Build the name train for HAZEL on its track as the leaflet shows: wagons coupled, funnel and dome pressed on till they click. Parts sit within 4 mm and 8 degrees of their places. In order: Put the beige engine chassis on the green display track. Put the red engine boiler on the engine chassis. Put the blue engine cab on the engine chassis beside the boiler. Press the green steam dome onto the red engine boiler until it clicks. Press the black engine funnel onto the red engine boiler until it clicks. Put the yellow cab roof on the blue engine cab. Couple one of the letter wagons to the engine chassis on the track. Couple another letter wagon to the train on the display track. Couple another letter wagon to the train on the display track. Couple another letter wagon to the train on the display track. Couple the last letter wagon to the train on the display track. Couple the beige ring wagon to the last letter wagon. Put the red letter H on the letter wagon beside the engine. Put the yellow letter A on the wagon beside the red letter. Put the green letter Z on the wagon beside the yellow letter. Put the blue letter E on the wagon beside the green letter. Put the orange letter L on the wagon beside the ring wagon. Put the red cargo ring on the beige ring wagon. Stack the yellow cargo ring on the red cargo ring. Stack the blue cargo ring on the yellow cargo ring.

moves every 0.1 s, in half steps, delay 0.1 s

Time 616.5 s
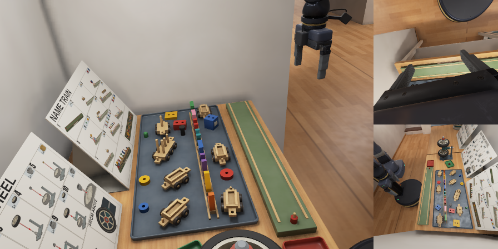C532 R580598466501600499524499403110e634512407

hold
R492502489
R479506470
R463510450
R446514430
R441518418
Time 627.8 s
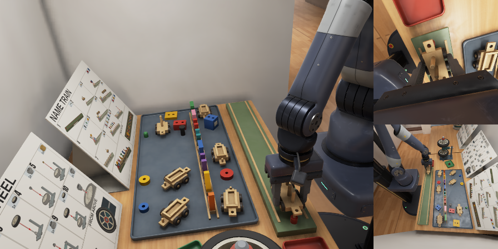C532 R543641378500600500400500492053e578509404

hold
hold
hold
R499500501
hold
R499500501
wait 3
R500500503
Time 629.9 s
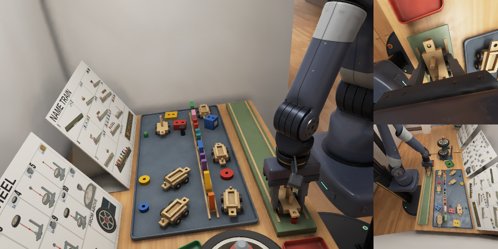C532 R543645380500600500400500493053e574511402

R500506503
hold
R501498501
hold
hold
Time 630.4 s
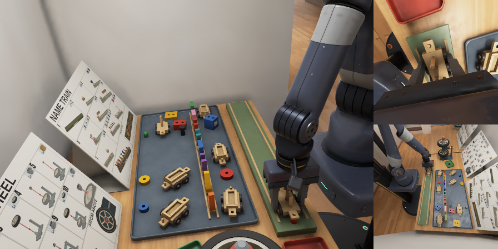C532 R543646380500600501400500493053e573511402

R500500503
hold
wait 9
R501500501500500500510
R501500501500500500509
hold
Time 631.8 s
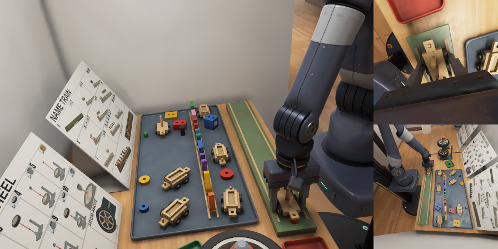C532 R543646380500600500400500493062e573511402

R499498501
R499494501
R500476503
R501452501
R500424503
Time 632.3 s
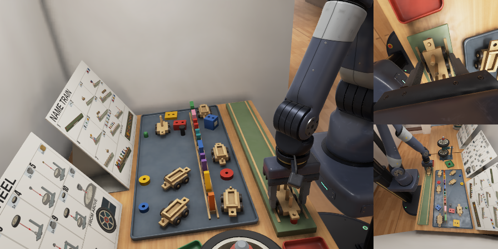C532 R543639380500600500400500493062e578509405

R497408508500500500484
R478416538500492500500
R458442568500482500500
R444464587501474499500
R440478593501468499500
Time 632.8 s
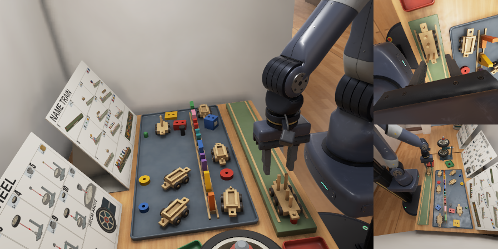C532 R535622392500600500402500482046e591505417

R437488596501464501500
R439494598501462501500
R439496598503462500500
R439498598503462500500
R439502598503462500500
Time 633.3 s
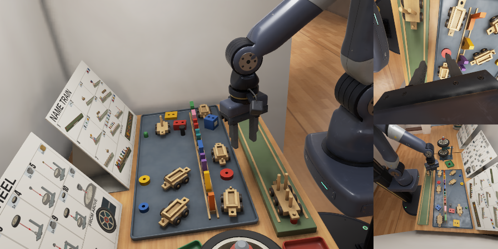C532 R517620419500600499415500447046e583506420

R439504598503462500500
R439506598501462501500
R439508598501462501500
R440510596503462500500
R440512593503462500500
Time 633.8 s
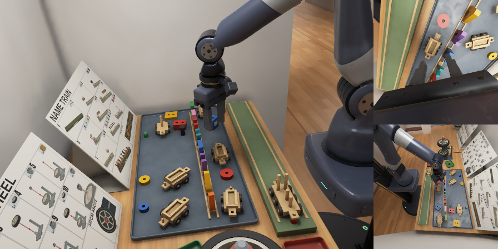C532 R503621442500600500436500423046e568511428

R440516593501464501500
R439518595501464501500
R440520596501462501500
R441524595503462500500
R443530591503464500500
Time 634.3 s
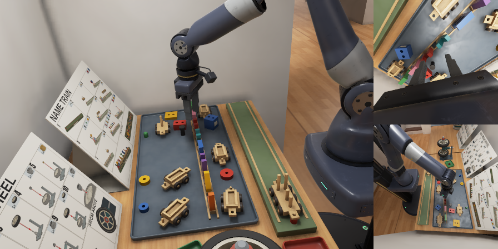C532 R485627470500600500469500405046e552521440

R443536588501464501500
R450544578500468500500
R458550568501474501500
R474548545501486501500
R488538522501494501500
